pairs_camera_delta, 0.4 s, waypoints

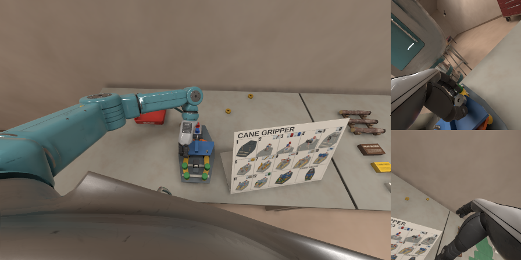R 450 -103 219, 0 54 84, 26 -81 52, 96, tips 15 -12 123, 21 106 124, 4 106 125. L -41 80 607, 0 66 75, 11 -75 65, 36, tips 15 -22 124, 24 -72 125, 6 -72 125. Base. Head 15 57. Camera 1427, 0 -54 -84

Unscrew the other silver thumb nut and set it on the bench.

R: position x=+0 y=-1 z=+0 rotation rx=+0.1 ry=+0.0 rz=+0.0 | L: position x=+0 y=+2 z=+3 rotation rx=+0.4 ry=+10.2 rz=+17.1 grip=+1 thumb thumb_x=+0 thumb_y=+0 thumb_z=+0 index index_x=+0 index_y=+0 index_z=+0 middle middle_x=+0 middle_y=+0 middle_z=+1 | base forward=+0 left=+0 turn_left=+0.0 | head pan=-0.1 tilt=+0.0
